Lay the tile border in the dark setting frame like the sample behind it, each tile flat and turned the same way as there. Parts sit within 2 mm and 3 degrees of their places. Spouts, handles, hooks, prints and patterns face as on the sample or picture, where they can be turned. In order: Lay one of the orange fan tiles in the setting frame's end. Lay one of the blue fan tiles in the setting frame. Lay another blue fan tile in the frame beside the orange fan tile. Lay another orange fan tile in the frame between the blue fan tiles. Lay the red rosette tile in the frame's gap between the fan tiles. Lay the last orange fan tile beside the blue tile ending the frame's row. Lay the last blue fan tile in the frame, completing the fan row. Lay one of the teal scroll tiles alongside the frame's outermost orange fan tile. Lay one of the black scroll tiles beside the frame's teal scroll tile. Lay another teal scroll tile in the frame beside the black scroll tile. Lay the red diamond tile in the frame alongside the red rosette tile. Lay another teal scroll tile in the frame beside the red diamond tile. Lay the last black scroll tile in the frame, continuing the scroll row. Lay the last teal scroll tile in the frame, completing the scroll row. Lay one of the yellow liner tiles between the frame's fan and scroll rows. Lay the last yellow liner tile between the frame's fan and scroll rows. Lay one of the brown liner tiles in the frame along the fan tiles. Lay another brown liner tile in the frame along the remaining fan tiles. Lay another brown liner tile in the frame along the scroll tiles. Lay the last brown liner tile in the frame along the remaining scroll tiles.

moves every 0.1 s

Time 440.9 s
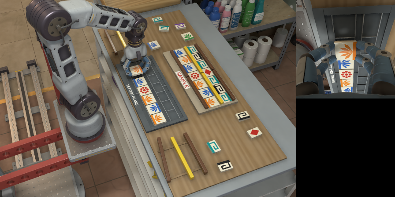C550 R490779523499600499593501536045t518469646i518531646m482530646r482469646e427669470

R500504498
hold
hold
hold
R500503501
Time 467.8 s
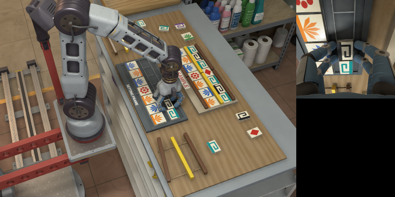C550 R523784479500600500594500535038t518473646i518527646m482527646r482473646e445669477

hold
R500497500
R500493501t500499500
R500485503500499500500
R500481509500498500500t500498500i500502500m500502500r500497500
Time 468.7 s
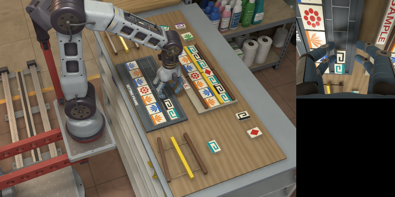C550 R523775493499600500589501546045t518469646i518530646m482530646r482469646e442669478

R500500568500483500500
R499500569501483500500
R499501569501483500500
R499500569501483500500
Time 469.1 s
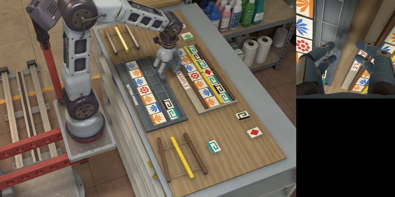C550 R523775521499600499575501566045t518469646i518530646m482531646r482469646e449670484

R500500569501483500500
R500500569501482500500
R500501569501482500500
R499501569501483500500
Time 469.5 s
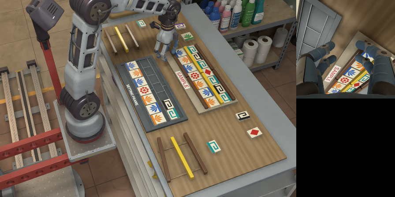C550 R524775549500600499557501582045t518469646i518530646m482531646r482469646e457673495

R500501569501483500500
R500501569501483500500
R499501569501483500500
R499501569501483500500
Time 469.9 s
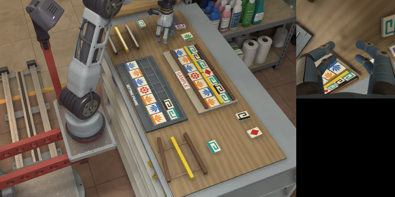C550 R524775577500600499535501594045t518469646i518531646m482531646r482469646e465679511

R499504565501484500500
R500507560501485500500
R500510546501488500500
R500511532501492500500
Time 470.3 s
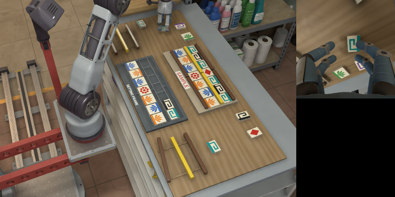C550 R524778601500600499515501599045t518469646i518531646m482531646r482469646e471689528

R500509515500496500500
R500505506
R500502501
hold
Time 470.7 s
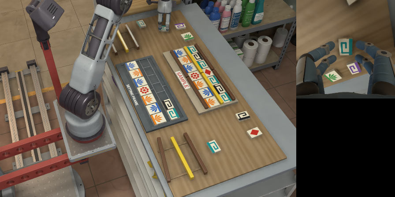C550 R524780605500600499511501599045t518469646i518531646m482531646r482469646e472692531

hold
hold
R500504499
R500508499
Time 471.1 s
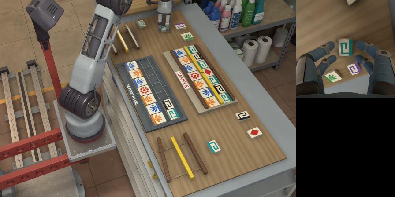C550 R524781605500600499512501599045t518469646i518531646m482531646r482469646e472692531

R500511500
R500511500t500501500i500499500m500499500r500501500
R500508500t500504500i500495500m500495500r500504500
R500505500
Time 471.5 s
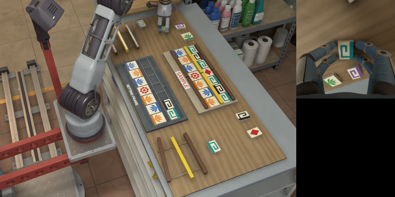C550 R524785605500600499512501599041t518471646i518528646m482528646r482471646e473692532

Rt500504500m500495500r500504500
Rt500504500i500495500m500496500r500504500
Rt500504500m500496500r500504500
Rt500504500i500495500m500496500r500504500
Rt500500501i500499500m500499500r500501500
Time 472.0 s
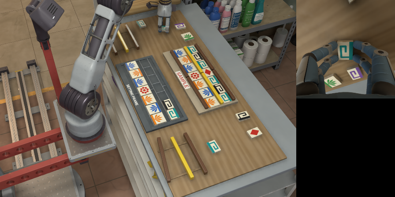C550 R524785605500600499512501599033t518475647i518524647m482524647r482475646e473692532

Rt500503499i500494498m500494498r500505499
Rt500507497i500489496m500489496r500510497
R500496500t500510497i500486496m500487496r500513496
R500491500
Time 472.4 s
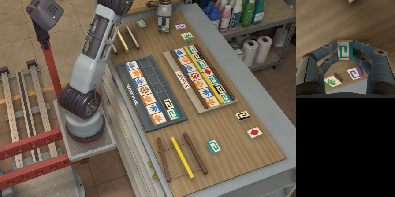C550 R524784605500600499512501599031t518476646i518523646m482523646r482475646e473692532

R500482497
R499477492500502500500
R499478478500506500500
R499485464500510500500
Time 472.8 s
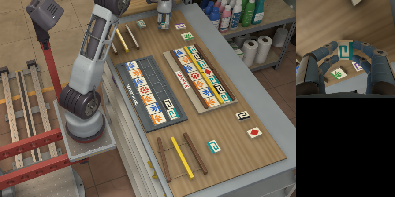C550 R523777599500600499517501599031t518476646i518523646m482523646r482475646e471689528

R499493450500513500500
R499497441500516500500
R498500436500518501500
R498500435500518501500
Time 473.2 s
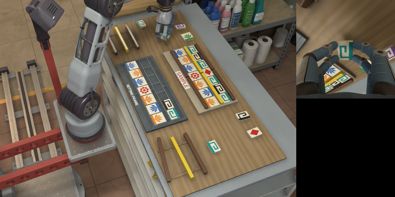C550 R522776575499600500539500592031t518476646i518523646m482523646r482475646e465679512

R498500435499518500500
R498499434499518500500
R498499434499518500500
R498500435499517500500
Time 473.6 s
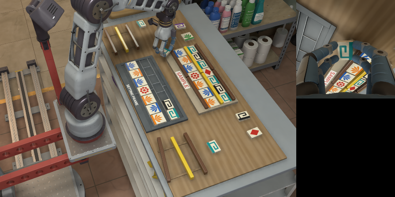C550 R521775549500600500561500580031t518476646i518523646m482523646r482475646e457673496

R498500435499517500500
R498500435499518500500
R498499435499518500500
R498500435499518500500
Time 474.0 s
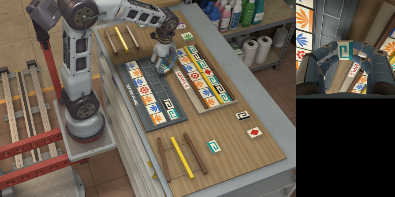C550 R520776522499600500578500562031t518476646i518523646m482523646r482475646e448670484

R498500435499517500500
R498500437499517500500
R499502444499515500500
R499505453499513500500
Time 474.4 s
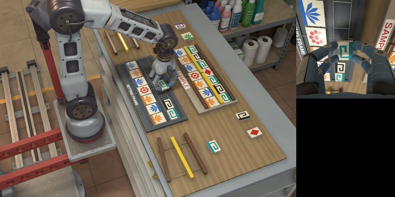C550 R519776498499600500590501543031t518476646i518523646m482523646r482475646e439669478

R500508469499509500500
R500508483
R501506494499501500500
R500503498
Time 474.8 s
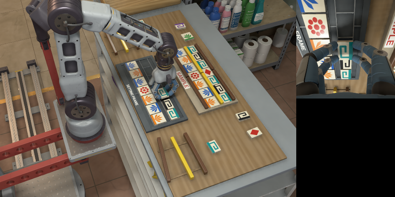C550 R519779491499600500593501537031t518476646i518523646m482523646r482475646e439669478

hold
R500501500
hold
hold
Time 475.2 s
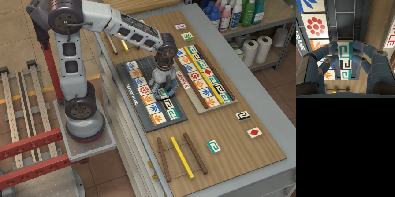C550 R519779491499600499593501537031t518476646i518523646m482523646r482475646e439669478

R500503501
R500506501
R500508500
R500508500
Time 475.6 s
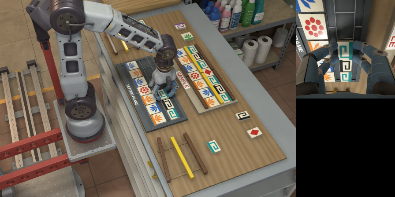C550 R519782492499600499593501537031t518476646i518523646m482523646r482475646e440669478

R501507500
R500505500t500507498i500491497m500492498r500509498
R500502500t500502499i500497499m500497499r500503499
Rt500499500i500501500m500501500r500499500
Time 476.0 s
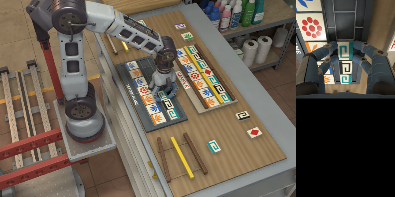C550 R519784492499600499593501537033t518475646i518524646m482524646r482475646e442669478

hold
Rt500499500i500501500r500499500
Rt500499500m500501500r500499500
Rt500498500i500502500m500502500r500498500
Ri500501500
Ri500502500r500499500
Rm500501500
Rm500501500
Ri500501500m500501500
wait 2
R500497500
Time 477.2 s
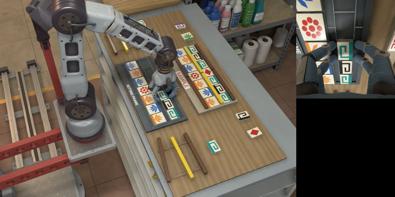C550 R519784492499600499593501537039t518472647i518528646m482527646r482472646e442669478

R501493500500501500500m500501500
R503485498500502500500
R508480496500504501500t500498500i500502500m500502500r500498500
R520483490500510500500t500497500i500503500m500503500r500497500
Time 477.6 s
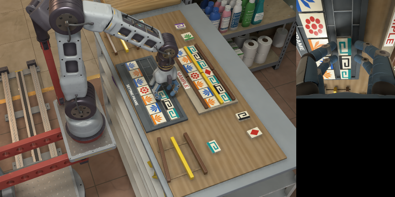C550 R520778491499600499594501535040t518472647i518528646m482528646r482472646e440669478

R534490483500516500500i500503500
R547495475500523500500
R557498471500528500500
R561500469500530500500
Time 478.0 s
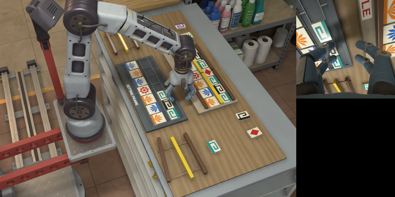C550 R538775482499600500600501505045t518469647i518531647m482530646r482469646e454671478

R562501468499531499500
R562501468499531499500
R562501468499531499500
R562500468500530499500
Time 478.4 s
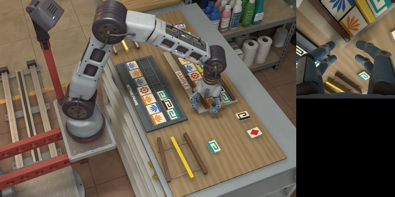C550 R563775469498600500593501462045t518469647i518531647m482531646r482469646e476677474

R562500468500530499500
R562500468500531499500
R562501469499531499500
R559504470499529499500
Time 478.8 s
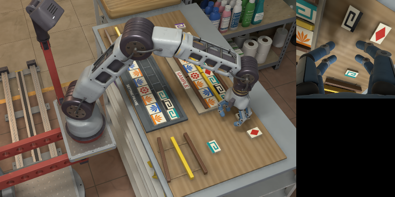C550 R588775455499600500568501427045t518469647i518531647m482531646r482469646e498690468

R554507473500526499500
R542510478500520499500
R529511485500514499500
R515508493499508499500
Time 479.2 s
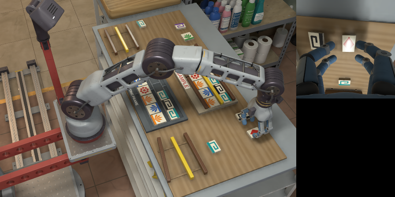C550 R606779446499600500543501410045t518469647i518531647m482531646r482469646e514705463

R506504497
R501502500
R500501500
hold
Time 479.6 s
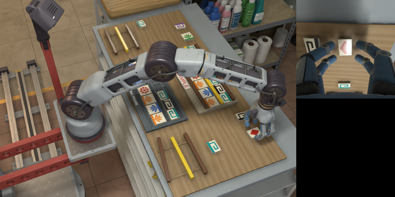C550 R607780445500600500541500409045t518469647i518531647m482531646r482469646e515707463

hold
R500505500
R500509500
R500512500
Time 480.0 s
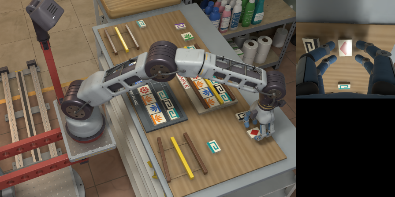C550 R607782445499600500541500409045t518469647i518531647m482531646r482469646e515707463

R500510500t500502500i500498500m500499500r500501500
R500508500t500505500i500495500m500496500r500504500
R500504500
R500502500t500505500i500495500m500496500r500504500
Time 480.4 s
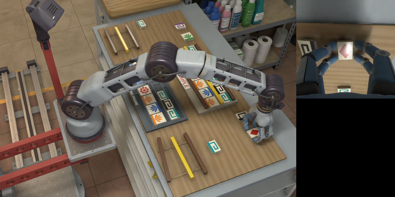C550 R607785445500600499541500409038t518473647i518527646m482528646r482472646e516707462

Rt500505500i500495500m500496500r500504500
Rt500505500i500495500m500496500r500504500
Rt500499500i500501500m500496500r500504500
Rt500501499i500499499m500500501r500500501
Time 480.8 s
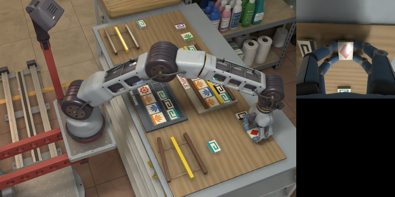C550 R607785445500600500541500409034t518475647i518526647m482525647r482475646e516707463

Rt500505498i500493498m500495499r500505499
R500499500t500509498i500488497m500490497r500510497
R500496500t500511497i500485496m500486495r500514495
R500491501m500487496r500513496
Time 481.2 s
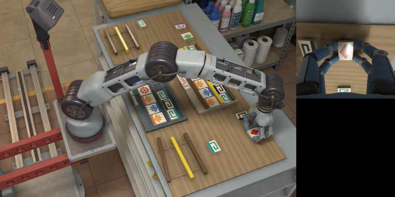C550 R607784445500600499541500409031t518477646i518524646m482524646r482476646e516707463

R497483502501499500500
R492476505501496500500
R480478512500490500500
R467486521500484501500
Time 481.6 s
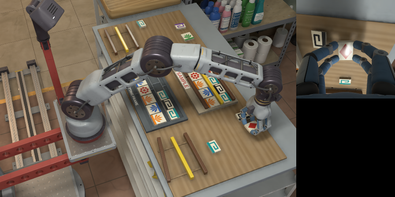C550 R602777449500600500549500413031t518477646i518524646m482524646r482476646e512702464

R453493530500478501500
R444498535500474500500
R439499537500472500500
R438500537500472500500
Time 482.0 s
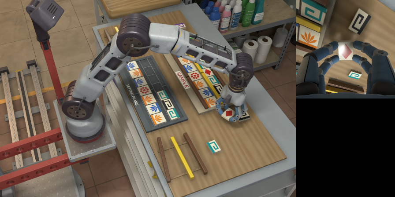C550 R579776463500600500577500436031t518477646i518524646m482524646r482476646e493686471

R438500538500471501500
R438500538500471501500
R439500538500471501500
R439499538500472500500
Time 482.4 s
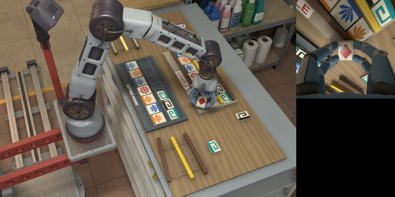C550 R554776479500600499596500472031t518477646i518524646m482524646r482476646e471675477

R439499538500471501500
R438500537501471501500
R439500537501472501500
R441500536500473501500
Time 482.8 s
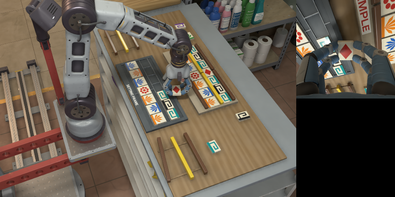C550 R529776494500600499599500512031t518477646i518524646m482524646r482476646e449670479

R449502532500476501500
R458505526500480501500
R474507517501487501500
R487508509501494501500
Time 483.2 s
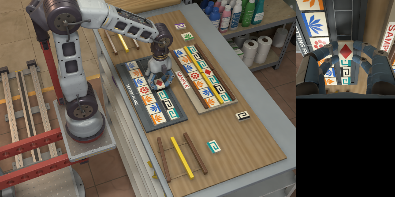C550 R514778503500600499593500537031t518477646i518524646m482524646r482476646e437669478

R496507503501498501500
hold
hold
hold
R500504501
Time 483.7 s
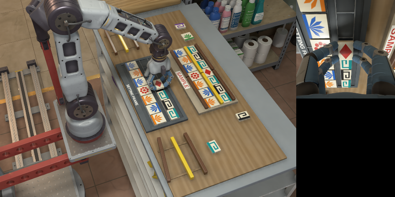C550 R514779504499600500593501537031t518477646i518524646m482524646r482476646e437669478

R500507501
R500509500
R500508500
R500506500
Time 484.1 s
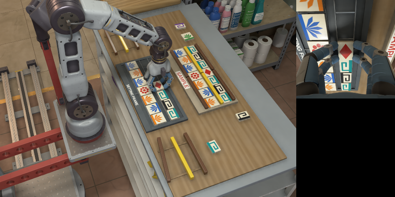C550 R514783504499600500593501537031t518477646i518524646m482524646r482476646e439669478

R500504500t500507498i500490497m500491497r500509497
Rt500502499i500496499m500497499r500503499
Rt500499500i500501500m500501500r500499500
hold
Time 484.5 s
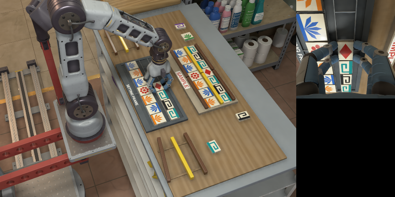C550 R514784504499600500593501537034t518475647i518526646m482525646r482475646e440669479

Rt500499500i500501500m500501500r500499500
Ri500501500m500501500
Rt500498500i500502500m500502500r500498500
hold
Rt500498500
hold
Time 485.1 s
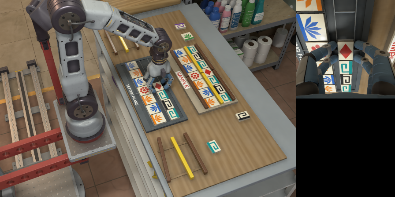C550 R514783504499600500593501537039t518473647i518528646m482528646r482473646e440669479

Rm500501500
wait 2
R500497500
R500493500
R502485497
R505481493t500498500i500502500m500502500r500498500
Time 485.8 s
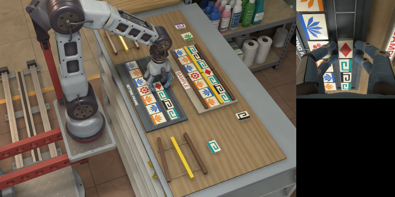C550 R514781504499600500593501537039t518472647i518528646m482528646r482473646e438669478

R512482483t500497500i500503500m500503500r500496500
R520489472t500497500
R528495460
R533499453
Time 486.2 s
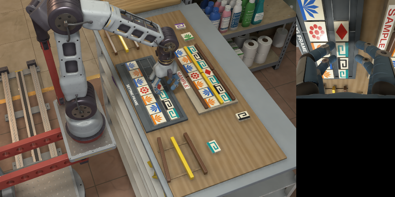C550 R521775493499600500593501537044t518469647i518530647m482530646r482469646e440669478

R536500449
R537501448
R536501447499499499500
R536500448
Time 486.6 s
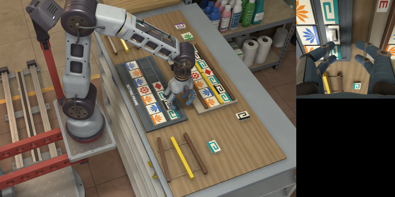C550 R536775472499600501593500538045t518469647i518530647m482531646r482469646e452670476

R537500448
R537501448
R537501448
R536501448
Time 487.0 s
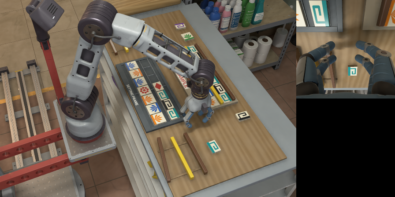C550 R550775451499600501592500538045t518469647i518530647m482531646r482469646e467674470

R535504450
R531506455
R524510465499499500500
R516511476
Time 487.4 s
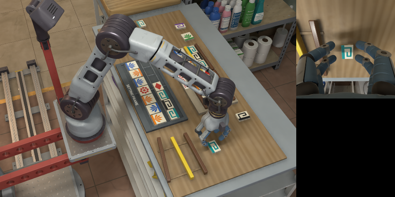C550 R563778433499600501592500538045t518469647i518531647m482531646r482469646e480680461

R509509488
R504505496
hold
hold
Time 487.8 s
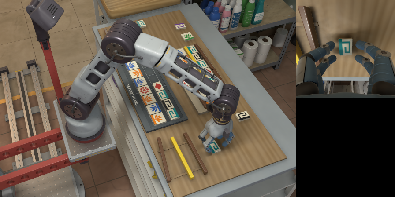C550 R565780430499600500592501539045t518469647i518531647m482531646r482469646e484682459

hold
R500504500
R500509500
R500512500
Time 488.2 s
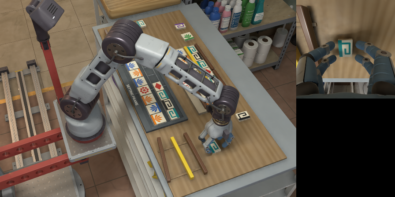C550 R565783430499600500592501539045t518469647i518531647m482531646r482469646e484682459

R499511500t500502500i500498500m500499500r500501500
R500508500t500505500i500495500m500496500r500504500
R500505500
Rt500505500i500495500m500496500r500504500
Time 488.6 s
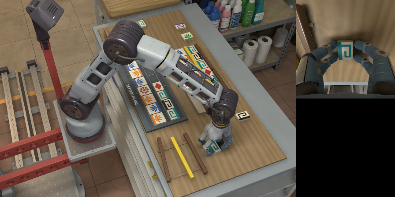C550 R565785430499600500592501539036t518474647i518526646m482527646r482472646e485683459

Rt500505500i500495500m500496500r500504500
Rt500505500i500495500m500496500r500504500
Rt500500499i500500499m500496500r500504500
Rt500499499i500500499m500501500r500504500
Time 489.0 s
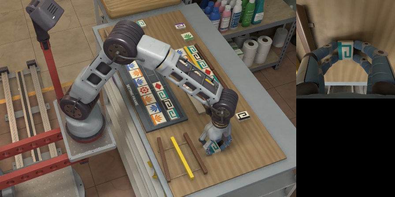C550 R565785430499600500592501539034t518475647i518525647m482525647r482475646e485683459

Rt500504499i500496499m500497500r500502500
R500499500t500508498i500490498m500493498r500507498
R500496500t500511497i500485496m500486496r500512496
R500491500t500511497i500484496m500486496r500513496
